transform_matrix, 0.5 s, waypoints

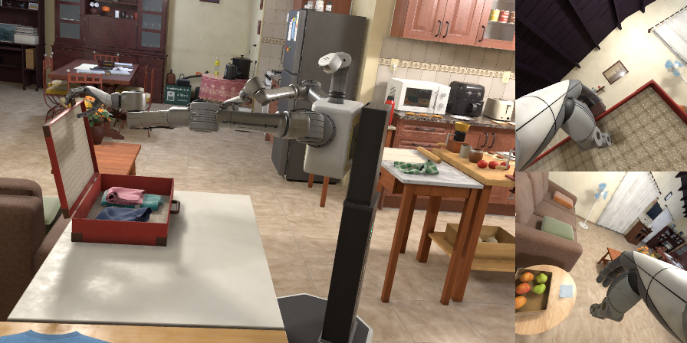R 630 -286 273, 7 -1 -100, 99 -9 7, 43, tips 14 21 134, 25 80 136, 7 80 136, -11 81 131. L 953 448 378, 69 34 -64, -58 -29 -76, 47, tips 14 -20 134, 25 -83 135, 7 -82 135, -12 -82 132. Base. Camera -295 1964 762, 30 -91 -29, -93 -34 11
right matrix: 0.095 0.993 0.071 0.630 0.995 -0.095 -0.008 -0.286 -0.001 0.072 -0.997 0.273; gripper: 0.043; thumb: 0.014 0.021 0.134; index: 0.025 0.080 0.136; middle: 0.007 0.080 0.136; ring: -0.011 0.081 0.131
left matrix: 0.443 -0.577 0.686 0.953 -0.896 -0.286 0.339 0.448 0.001 -0.765 -0.644 0.378; gripper: 0.047; thumb: 0.014 -0.020 0.134; index: 0.025 -0.083 0.135; middle: 0.007 -0.082 0.135; ring: -0.012 -0.082 0.132
base: 0.000 0.000 0.000

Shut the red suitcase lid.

right gripper: 0.044; thumb: 0.013 0.021 0.134; index: 0.025 0.081 0.136; ring: -0.011 0.082 0.131
left matrix: 0.442 -0.578 0.686 0.925 -0.897 -0.284 0.339 0.434 -0.001 -0.765 -0.644 0.385; gripper: 0.041; thumb: 0.014 -0.022 0.134; index: 0.025 -0.081 0.136; middle: 0.007 -0.079 0.135; ring: -0.012 -0.079 0.131
